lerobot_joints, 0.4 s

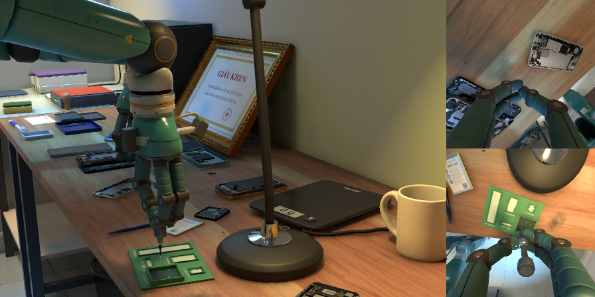R joints 97 106 -83 102 102 -73 95, 446 -487 89, 0 0 -100, 19 -98 0, 4, tips 0 -11 144, 12 10 146, -12 11 145. L joints 105 32 -69 60 -81 93 -88, 555 29 49, -29 -12 -95, -70 -65 29, 0, tips 0 4 145, 12 -4 146, -12 -5 146. Torso joints 382. Base. Camera 172 -1256 391, 43 87 -25, 90 -45 -2
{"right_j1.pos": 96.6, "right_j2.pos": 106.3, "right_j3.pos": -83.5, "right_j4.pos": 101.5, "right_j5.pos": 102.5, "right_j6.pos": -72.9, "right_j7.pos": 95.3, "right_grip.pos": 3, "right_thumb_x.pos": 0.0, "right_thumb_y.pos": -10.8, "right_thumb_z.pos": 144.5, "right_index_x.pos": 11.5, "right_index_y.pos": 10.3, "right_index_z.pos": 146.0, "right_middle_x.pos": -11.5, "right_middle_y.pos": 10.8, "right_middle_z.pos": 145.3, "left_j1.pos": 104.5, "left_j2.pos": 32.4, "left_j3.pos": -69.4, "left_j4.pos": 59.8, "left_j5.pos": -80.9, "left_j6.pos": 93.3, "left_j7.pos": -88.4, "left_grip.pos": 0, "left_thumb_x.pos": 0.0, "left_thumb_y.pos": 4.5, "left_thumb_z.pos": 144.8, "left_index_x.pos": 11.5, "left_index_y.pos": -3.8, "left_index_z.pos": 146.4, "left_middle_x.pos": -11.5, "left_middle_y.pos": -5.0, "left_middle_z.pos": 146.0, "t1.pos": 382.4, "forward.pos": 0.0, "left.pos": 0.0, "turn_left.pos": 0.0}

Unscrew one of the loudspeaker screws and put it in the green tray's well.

{"right_j1.pos": 96.1, "right_j2.pos": 106.1, "right_j3.pos": -83.8, "right_j4.pos": 101.6, "right_j5.pos": 102.2, "right_j6.pos": -72.0, "right_j7.pos": 95.1, "right_grip.pos": 0, "right_thumb_x.pos": 0.0, "right_thumb_y.pos": 8.9, "right_thumb_z.pos": 133.9, "right_index_x.pos": 11.5, "right_index_y.pos": -6.5, "right_index_z.pos": 138.1, "right_middle_x.pos": -11.5, "right_middle_y.pos": -7.0, "right_middle_z.pos": 136.5, "left_j1.pos": 104.6, "left_j2.pos": 32.4, "left_j3.pos": -69.4, "left_j4.pos": 59.8, "left_j5.pos": -80.9, "left_j6.pos": 93.4, "left_j7.pos": -88.4, "left_grip.pos": 0, "left_thumb_x.pos": 0.0, "left_thumb_y.pos": 2.2, "left_thumb_z.pos": 143.8, "left_index_x.pos": 11.5, "left_index_y.pos": -1.4, "left_index_z.pos": 145.3, "left_middle_x.pos": -11.5, "left_middle_y.pos": -4.0, "left_middle_z.pos": 145.7, "t1.pos": 382.4, "forward.pos": 0.2, "left.pos": 0.0, "turn_left.pos": 0.0}
